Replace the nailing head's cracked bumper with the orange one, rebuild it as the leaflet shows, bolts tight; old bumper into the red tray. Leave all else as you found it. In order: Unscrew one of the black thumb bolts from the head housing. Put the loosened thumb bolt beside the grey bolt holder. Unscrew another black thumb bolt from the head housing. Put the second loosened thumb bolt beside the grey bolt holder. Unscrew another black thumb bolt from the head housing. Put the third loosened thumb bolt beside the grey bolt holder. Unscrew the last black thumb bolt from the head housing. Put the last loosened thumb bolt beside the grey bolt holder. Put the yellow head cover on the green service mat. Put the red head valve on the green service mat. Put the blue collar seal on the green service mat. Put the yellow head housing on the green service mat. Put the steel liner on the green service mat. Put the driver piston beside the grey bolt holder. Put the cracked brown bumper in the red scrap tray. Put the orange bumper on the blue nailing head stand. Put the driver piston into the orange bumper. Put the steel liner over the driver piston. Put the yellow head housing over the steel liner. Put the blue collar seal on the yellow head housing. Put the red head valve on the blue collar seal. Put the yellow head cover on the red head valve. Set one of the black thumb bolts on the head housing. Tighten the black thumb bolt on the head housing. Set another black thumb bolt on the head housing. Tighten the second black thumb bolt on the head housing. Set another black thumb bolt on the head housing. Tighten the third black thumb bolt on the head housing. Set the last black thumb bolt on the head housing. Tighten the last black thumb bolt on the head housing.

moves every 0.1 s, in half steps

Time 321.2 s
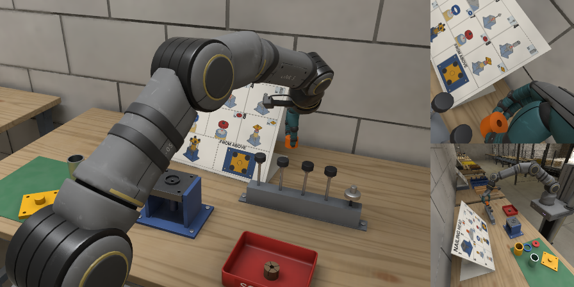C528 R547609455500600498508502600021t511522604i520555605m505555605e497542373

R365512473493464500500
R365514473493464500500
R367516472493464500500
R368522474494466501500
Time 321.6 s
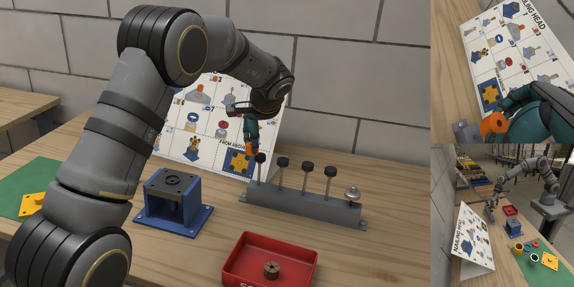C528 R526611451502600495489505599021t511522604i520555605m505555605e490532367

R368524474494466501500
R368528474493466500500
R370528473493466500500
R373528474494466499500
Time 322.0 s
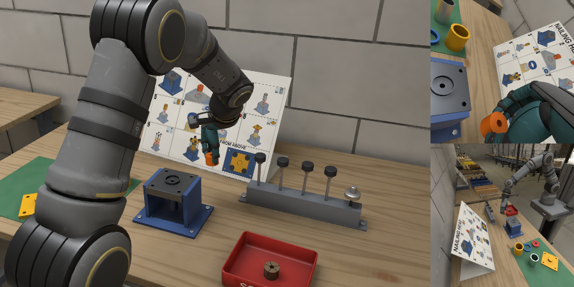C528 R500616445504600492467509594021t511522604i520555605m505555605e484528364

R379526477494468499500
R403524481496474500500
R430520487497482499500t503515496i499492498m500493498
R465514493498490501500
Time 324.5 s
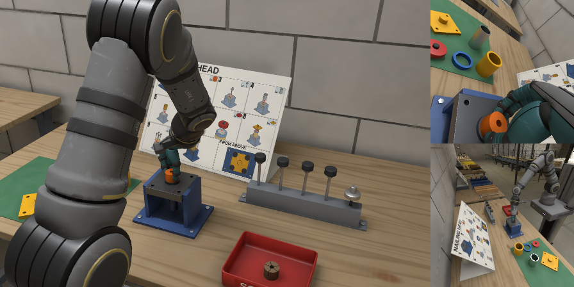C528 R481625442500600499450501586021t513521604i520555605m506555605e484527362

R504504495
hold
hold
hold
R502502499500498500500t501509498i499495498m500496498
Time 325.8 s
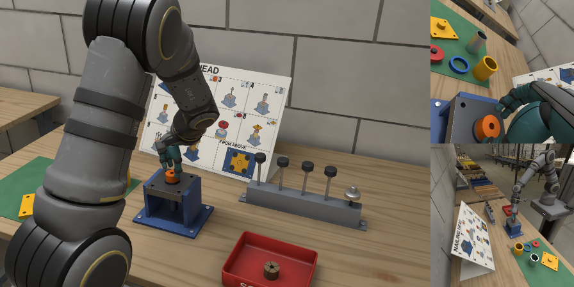C528 R481621441499600502449498586038t512514604i521565605m506564606e484526360

R502486499
hold
hold
hold
R517496501497502499500t501495500i499505500m500505500
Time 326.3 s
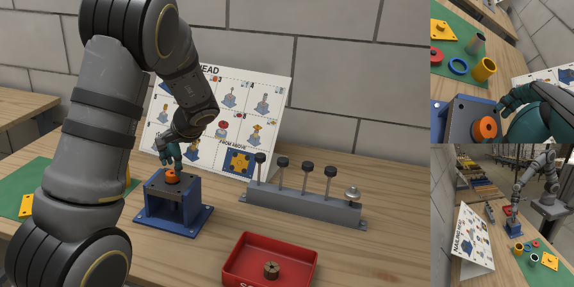C528 R481620441499600502449498586039t512513604i521566605m506565606e483525359

R539492499496508498500m500506500
R576486497496516498500
R607482494497524499500i500502500
R633480494500530500500
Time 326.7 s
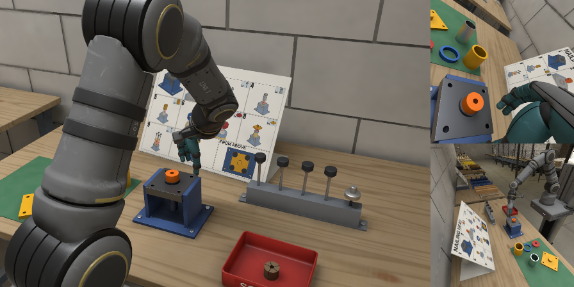C528 R494617441500600500458500591049t513509604i520570605m506571606e484525359

R644480492500534500500t500499500
R649480494500534500500
R651482493500536500500
R651484493500534500500
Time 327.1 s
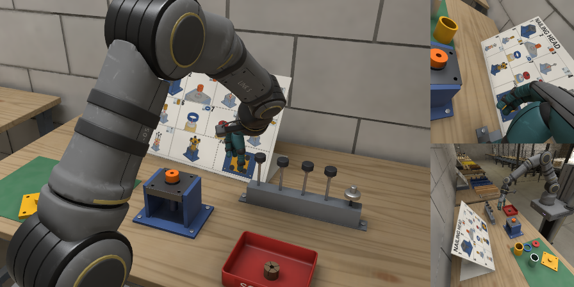C528 R520614440499600500477500597050t513508604i520571605m506571606e490528359

R653486492499536498500
R652488490499534498500
R651490493499536498500
R651492493502536499500
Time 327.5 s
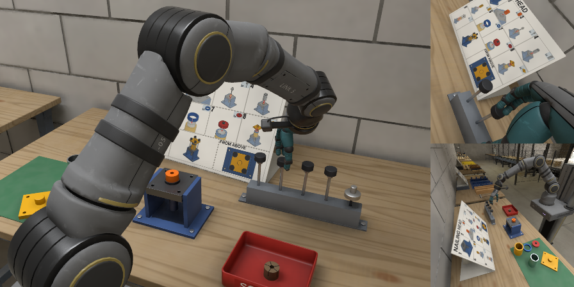C528 R546612438499600499498501600050t513508604i520571605m506571606e497533362

R651492493502536499500
R651492493502534499500
R647494493502534499500
R631506494501530497500
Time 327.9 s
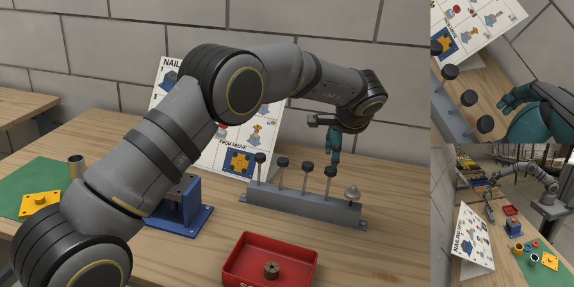C528 R572611437499600500519500598050t513508604i520571605m506571606e507544366

R607522494501526497500
R569542497
R535556499502508499500
R512560500
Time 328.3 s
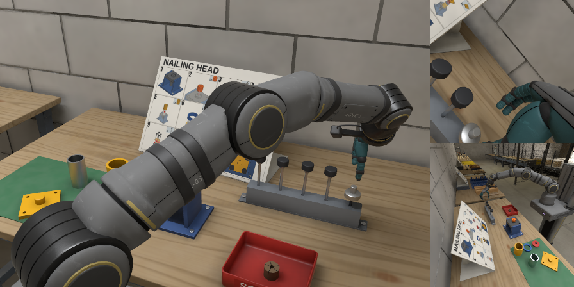C528 R584618436500600500528500596050t513508604i520571605m506571606e515557368

R501552502
R500534500
R500516500
hold
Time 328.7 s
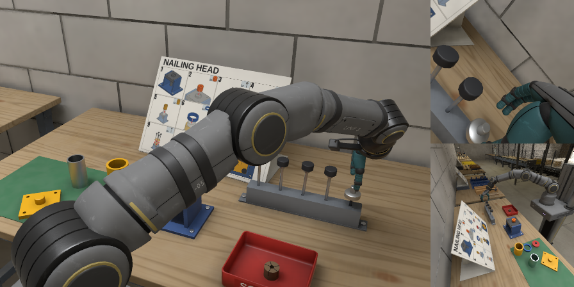C528 R584624436500600500528500596050t513508604i520571605m506571606e516559368

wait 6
R498500501
hold
hold
R500498500
hold
R499504498t500506500i500495500m500495500
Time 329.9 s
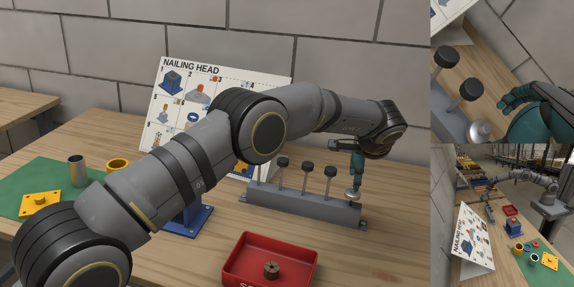C528 R583624437500600500528500596050t513508604i520571605m506571606e516559368

R499516498
R500530500m500495500
R500540500499500498500t500504500i500495500m500494500
R498542501t500504500i500495500m500494500
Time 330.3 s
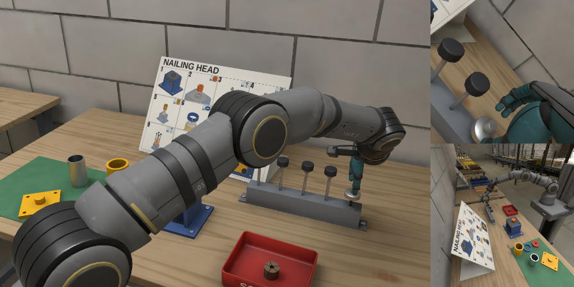C528 R583628436500600500528500596039t513514604i520565605m506565606e516561368

R498536501i500495500m500494500
R498528501t500504500i500494500m500494500
Rt500501500i500494500m500497500
Rt500503500i500498500m500498499
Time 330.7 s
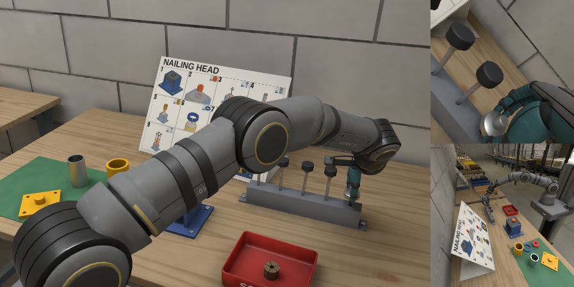C528 R583633437501600500528500596031t513515605i520560606m506559606e517563369

Rt501512498i499496499m499495498
Rt502521495i499492498m499492497
Rt502523494i499490497m499491497
Rt502523494i499488497m500489497
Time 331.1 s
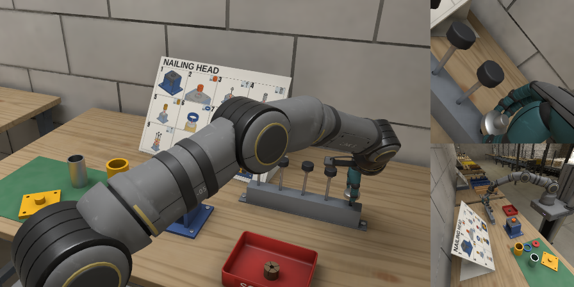C528 R583633437501600500528500596029t513518604i520560606m505558605e517563369

Rm500489496
R500490500
R500468500
R500440500
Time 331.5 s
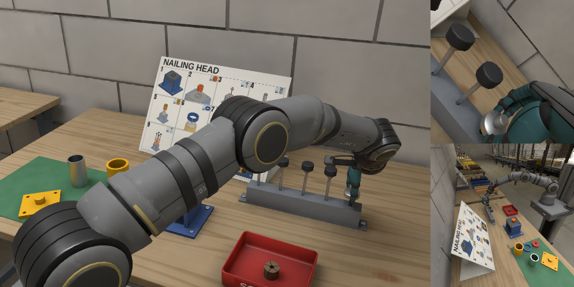C528 R583632437501600500528500596028t513518604i520559605m505558605e517562369

R500412500
R497394499499500503500
R493382500e481462500
R481378500501496502500
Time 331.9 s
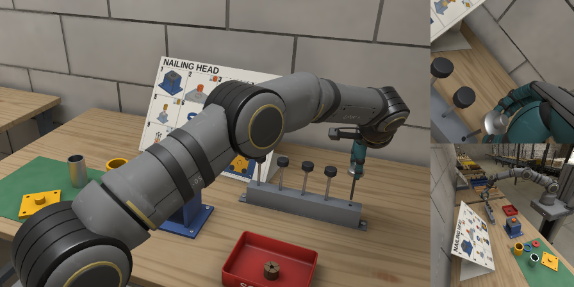C528 R583615436500600500528500596028t513518604i520559605m505558605e514556368

R462378503500492500500
R436398503500484500500
R403432504500478500500
R381466506500472500500
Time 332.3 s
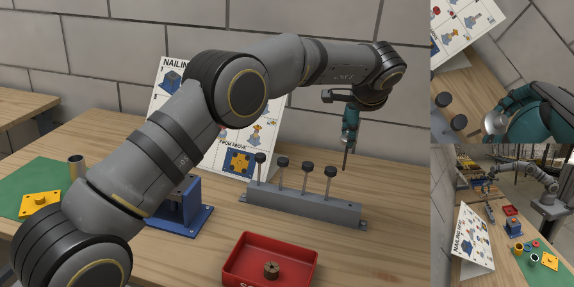C528 R573598437500600500520500598028t513518604i520559605m505558605e507544366

R367488506498470501500
R363498508498468501500
R362504506499468503500
R363506508499468503500
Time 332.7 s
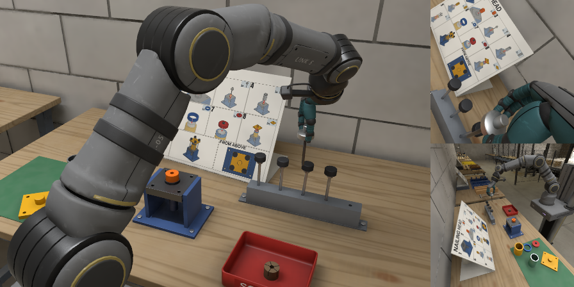C528 R553596438501600500505500600028t513518604i520559605m505558605e496531361

R365506507498470501500
R363506508498470501500
R365506507500470500500
R364506505500468500500
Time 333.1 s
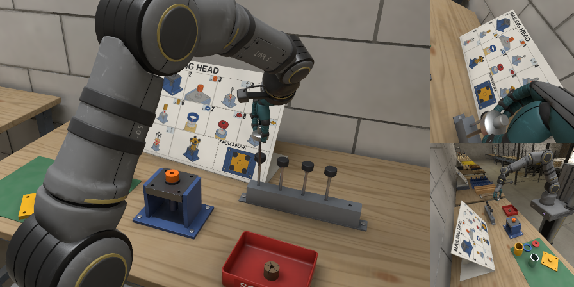C528 R529597439500600500486500599028t513518604i520559605m505558605e487525356

R365508507500468500500
R365508507498468501500
R365508507499468503500
R367506506499470503500
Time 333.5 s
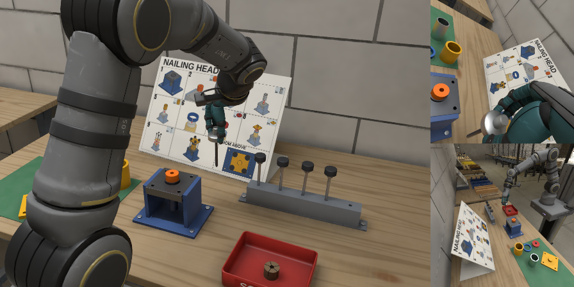C528 R503599440501600500466500594028t513518604i520559605m505558605e481522353

R371508505501470502500
R390512505500474500500
R421520505500480500500
R454520503
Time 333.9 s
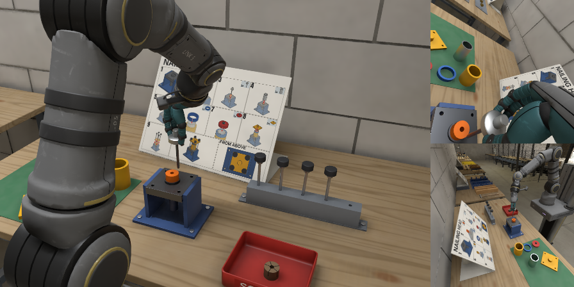C528 R483601441501600500451500587028t513518604i520559605m505558605e477521352

hold
hold
hold
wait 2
Rt503523493i498488496m500490497
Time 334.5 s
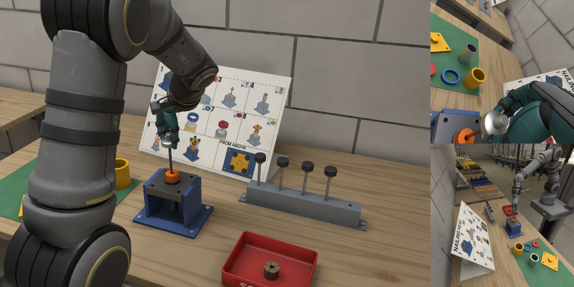C528 R480603441500600500450500587028t513518604i520559605m505558605e477521353

R503500501
hold
hold
R503500501
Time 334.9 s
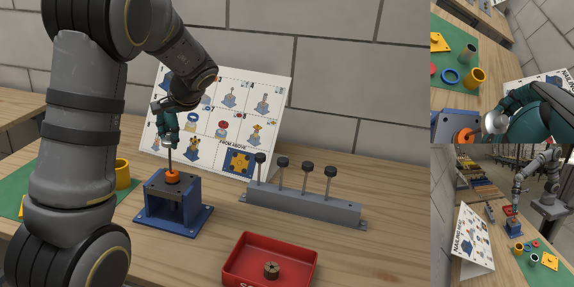C528 R481603441500600500450500587028t513518604i520560605m505558605e477521353

R504502502
R505504504
R504504502
R503506501
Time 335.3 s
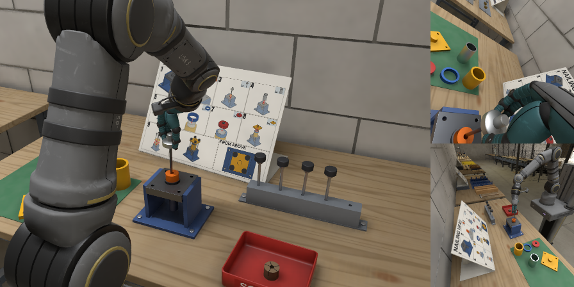C528 R481604442500600500450500587028t513518604i520560605m505558605e477521354

R502508499
R502512499
R500514500
R500514500
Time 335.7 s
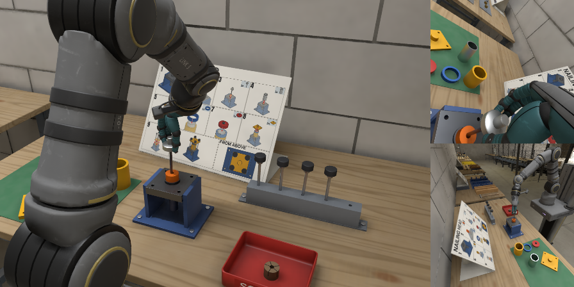C528 R481606442500600500450500587028t513518604i520560605m505558605e478522354

R500512500
R503512501
R503512501497500499500
R501514502
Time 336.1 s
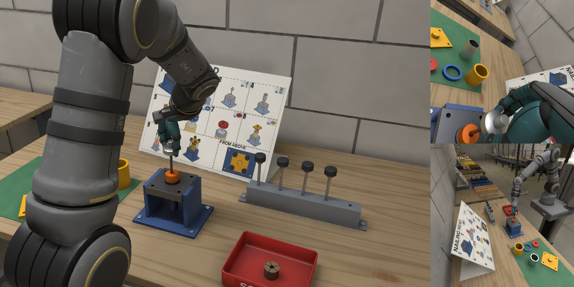C528 R481608442500600500450501587028t514518604i520560605m505558605e478522355

R500514500
R500514500
R502512499
R502508499
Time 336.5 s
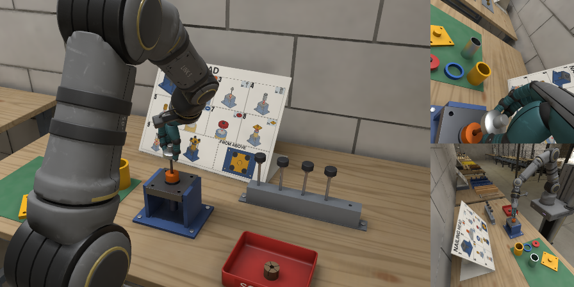C528 R481611442501600499450501586028t514518604i520560605m505558605e479523357

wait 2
Rt501522494i498487497
hold
R500502500
R501512502
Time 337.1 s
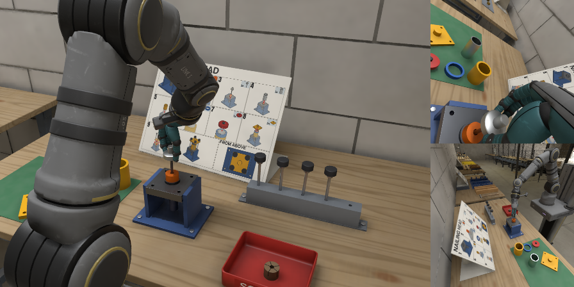C528 R481611442501600499450501586028t513518604i519560605m505558605e479523357

R501528502
R503544501
R502552499e509514522
R502546499
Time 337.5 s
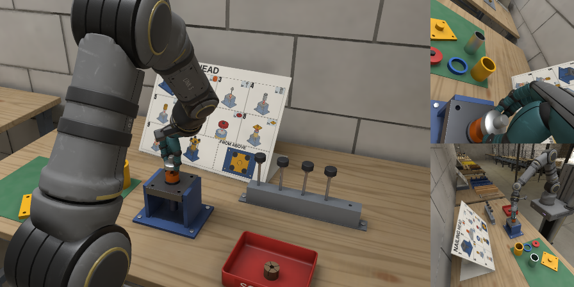C528 R481619442500600499450501586028t513518604i519559605m505558605e481525360

R500532500
R500516500
hold
R502502499
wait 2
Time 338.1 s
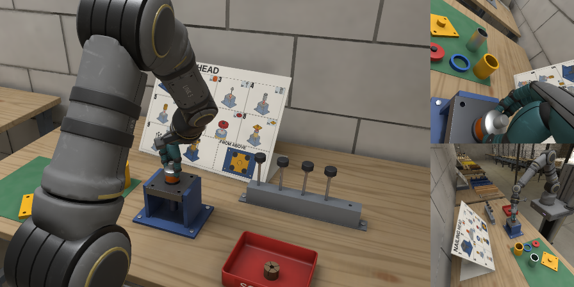C528 R481622442501600499450501586028t513518604i519559605m505558605e482526361

R502502499500498500500t500513497i499493498m500494498
Rt500501500i500499500m500499500
Rt500499500i500501500m500501500
R502498499500498500500t500499500i500501500m500501500
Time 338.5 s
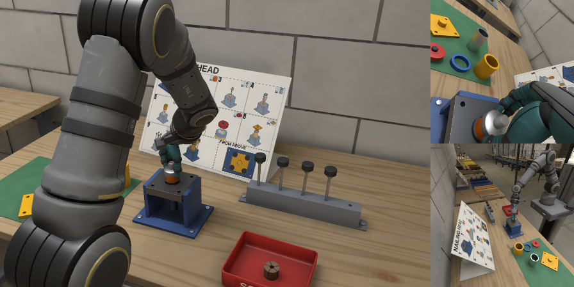C528 R481622442501600499449501586032t513516605i519561605m505559606e482526361

R502486499t500498500i500502500m500502500
R500470500t500498500i500502500m500503500
R500452500t500493500i500508500m500509500
R501444502t500495500i500506500m500508500
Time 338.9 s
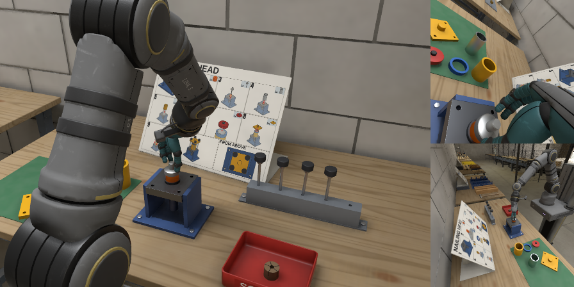C528 R481616442501600499448501586041t513512605i519566605m505565606e481525360

R503456501
Rm500501500
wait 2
Rt500501500
R498500501t500498500i501503500m500503500
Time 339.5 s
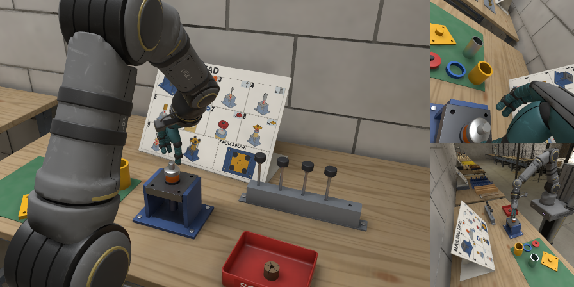C528 R481612442501600499448501586046t513510605i519568605m505568606e479523357

R485498507501498502500t500495500i501505500m500506500
R466494517501494502500
R436490530501488502500i500503500
R411490542500482500500
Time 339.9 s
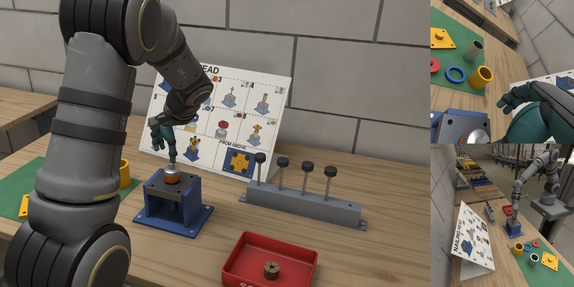C528 R476611444500600500446500584055t513506605i520573605m505574606e478524359

R393500551500478500500
R386514552500476500500
R386526555501476502500
R387534554501476502500
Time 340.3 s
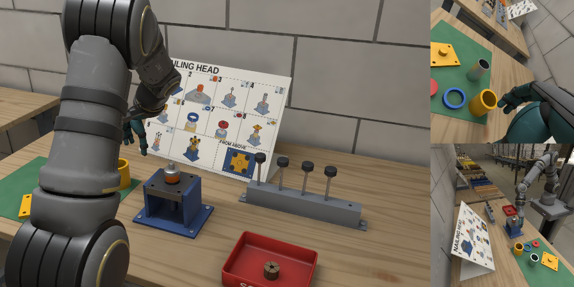C528 R457613453500600499435501576056t513505605i520573605m505574606e475528367

R387538554501478502500
R388542551502478499500
R386542552502478499500
R388540551503478501500
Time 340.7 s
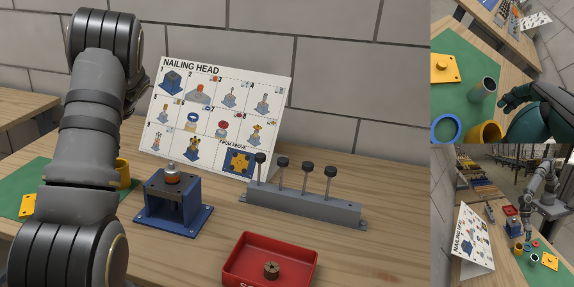C528 R437620462501600499425501566056t513505605i520573605m505574606e470537379

R389540553501478502500
R396538549501478502500
R414532540501482502500
R436524530503488501500
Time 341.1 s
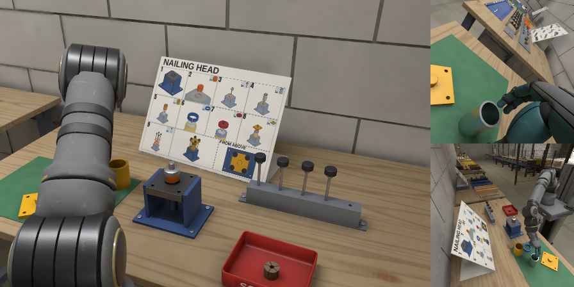C528 R419627471500600499417501556056t513505605i520573605m505574606e461552388

R466512517503494501500
hold
R498500501
hold
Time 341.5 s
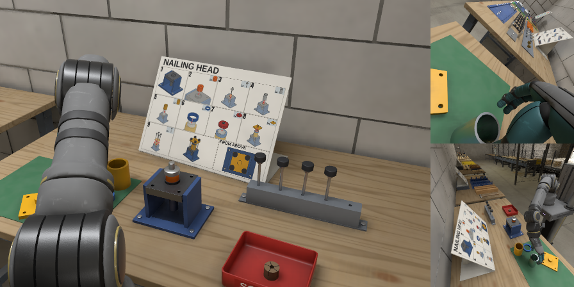C528 R414629473500600500416500554056t513505605i520573605m505574606e458556390

hold
R503512501t500502500i500498500m500497500
R503526501t500505500i500496500m500495500
R503540501i500496500
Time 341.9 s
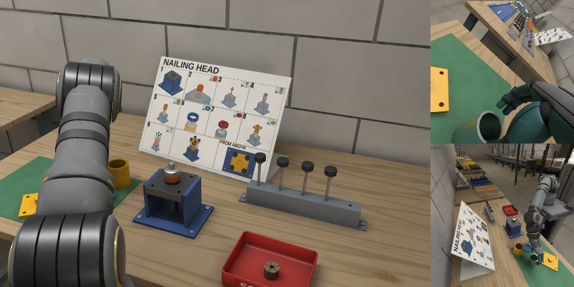C528 R414631473500600500416500554050t513508605i520571605m505571606e458557391

R502546499t500504500i500495500m500495500
R502544499t500504500i500495500m500494500
R502538499t500504500i500495500m500494500
R503524501t500504500i500495500m500494500
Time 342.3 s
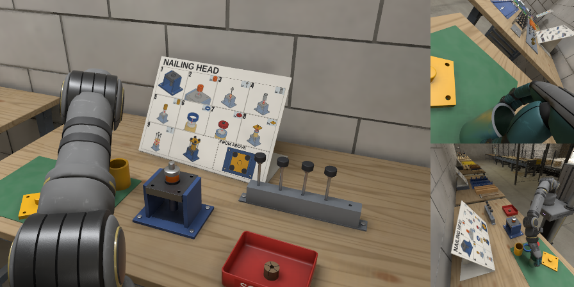C528 R414639473500600500416500554041t513512605i520565605m505565606e458561392

Rt500499500i500495500
Rt500503500i500498500m500497499
Rt501512498i499495499m500494498
Rt501521496i499491498m500491497
Rt502522495i499490498m500489496
Rt502522495i499488498m500487496
R502496499
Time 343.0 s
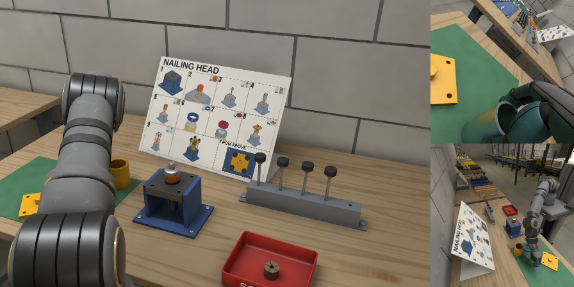C528 R414640473500600500416500554037t513514604i521563605m505563605e459562393

R503478498
R508456495
R526428489500504500500e505442478
R547412477499510498500
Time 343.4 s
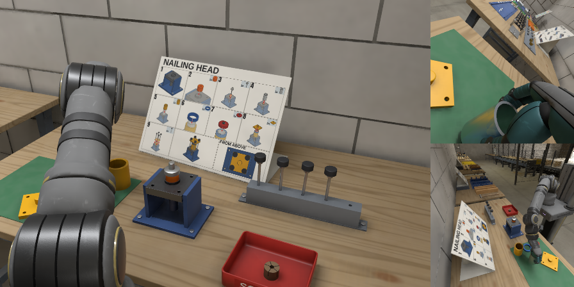C528 R416632472500600500416500555037t513513605i521563605m506562605e459558391

R570406468498516497500
R587410462495518496500
R597422456495520496500
R605432453495522496500
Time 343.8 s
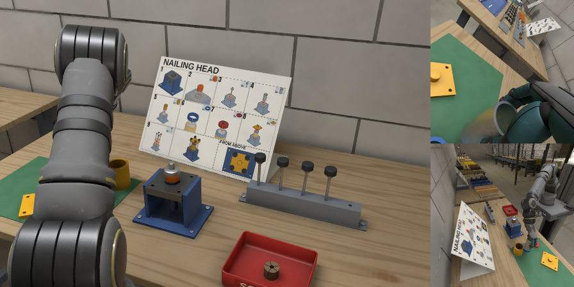C528 R431618466502600498423503563037t513513605i521563605m506562605e464542382

R609438451495522496500
R610442450495522496500
R610444450495522496500
R610446450495524496500
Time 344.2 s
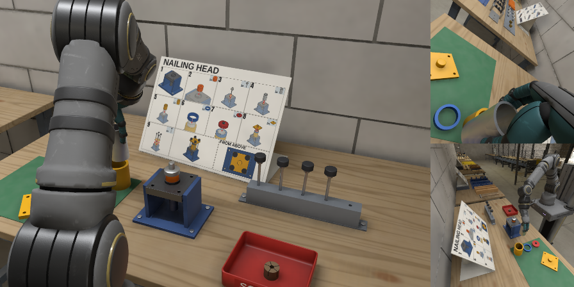C528 R449608457504600496432506573037t513513605i521563605m506562605e469531371

R610446450495524496500
R611446452493524497500
R605450453493522497500
R597458458493520497500
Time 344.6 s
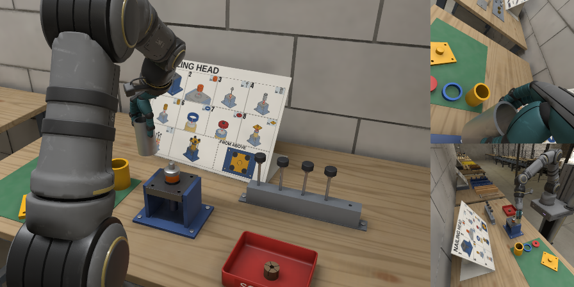C528 R468600449505600492443509582037t513513605i521563605m506562605e472524361

R578470466495516496500
R561482473496512498500
R542508481498508497500
R534532486499506498500
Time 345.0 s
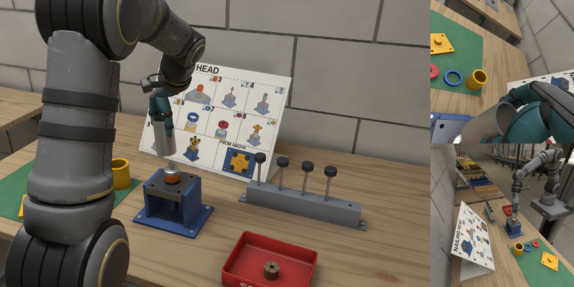C528 R477597445506599490449511585037t513513605i521563605m506562605e474522357

R521546492
R510546496
R503530498
hold
